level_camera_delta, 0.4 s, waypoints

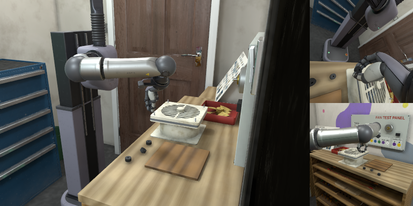R -12 319 855, 0 100 0, -36 0 93, 15, tips 13 25 104, 20 53 105, 5 54 106, -8 37 47. Base. Camera 463, 0 33 94, 100 0 0

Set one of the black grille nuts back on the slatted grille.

R515502557500436501485t500511497i499494498m500494497r500500500 B500500500
